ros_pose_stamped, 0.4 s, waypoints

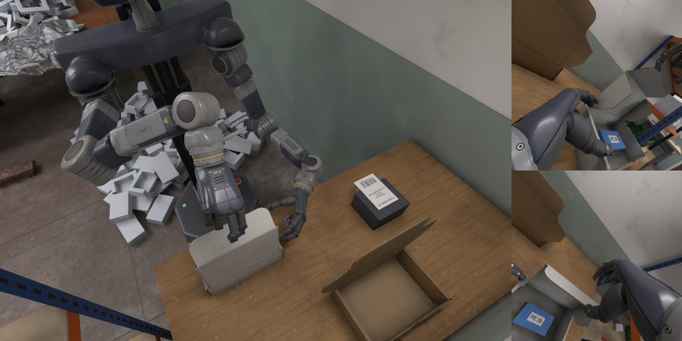R 632 -27 1136, 9 -21 -97, 100 2 9, 50, tips 15 14 124, 23 79 125, 6 80 125, -10 40 66, -21 39 59. L 591 99 934, 1 -99 -10, -100 0 -8, 86, tips 15 3 124, 24 -97 126, 7 -97 126, -10 -40 66, -21 -39 59. Base. Camera 905 -52 1643, -57 21 -79, 45 89 -8
right_pose: {position: {x: 0.6323, y: -0.0272, z: 1.1361}, orientation: {x: 0.699, y: 0.706, z: -0.045, w: 0.107}}
right_gripper: {position: 0.0499}
right_thumb: {thumb_x: 0.0147, thumb_y: 0.0145, thumb_z: 0.1243}
right_index: {index_x: 0.0234, index_y: 0.0791, index_z: 0.1252}
right_middle: {middle_x: 0.0064, middle_y: 0.0797, middle_z: 0.1253}
right_ring: {ring_x: -0.0097, ring_y: 0.0402, ring_z: 0.0656}
right_little: {little_x: -0.0214, little_y: 0.0392, little_z: 0.0594}
left_pose: {position: {x: 0.5913, y: 0.0989, z: 0.9343}, orientation: {x: 0.506, y: -0.543, z: 0.494, w: 0.452}}
left_gripper: {position: 0.0856}
left_thumb: {thumb_x: 0.0147, thumb_y: 0.0034, thumb_z: 0.1243}
left_index: {index_x: 0.0235, index_y: -0.0973, index_z: 0.1256}
left_middle: {middle_x: 0.0066, middle_y: -0.0971, middle_z: 0.1256}
left_ring: {ring_x: -0.0099, ring_y: -0.0405, ring_z: 0.0659}
left_little: {little_x: -0.0214, little_y: -0.0392, little_z: 0.0593}
base: {forward: 0.0000, left: 0.0000, turn_left: 0.000}

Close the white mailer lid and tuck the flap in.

right_pose: {position: {x: 0.6419, y: -0.0273, z: 1.1285}, orientation: {x: 0.698, y: 0.707, z: -0.051, w: 0.099}}
right_gripper: {position: 0.0498}
right_thumb: {thumb_x: 0.0148, thumb_y: 0.0143, thumb_z: 0.1243}
right_index: {index_x: 0.0234, index_y: 0.0793, index_z: 0.1252}
right_middle: {middle_x: 0.0063, middle_y: 0.0798, middle_z: 0.1253}
right_ring: {ring_x: -0.0097, ring_y: 0.0402, ring_z: 0.0650}
right_little: {little_x: -0.0208, little_y: 0.0391, little_z: 0.0588}
left_pose: {position: {x: 0.5911, y: 0.0947, z: 0.9316}, orientation: {x: 0.506, y: -0.543, z: 0.494, w: 0.452}}
left_gripper: {position: 0.0858}
left_thumb: {thumb_x: 0.0148, thumb_y: 0.0033, thumb_z: 0.1250}
left_index: {index_x: 0.0233, index_y: -0.0968, index_z: 0.1256}
left_middle: {middle_x: 0.0066, middle_y: -0.0967, middle_z: 0.1256}
left_ring: {ring_x: -0.0099, ring_y: -0.0405, ring_z: 0.0652}
left_little: {little_x: -0.0211, little_y: -0.0392, little_z: 0.0593}
base: {forward: 0.0001, left: 0.0002, turn_left: 0.000}
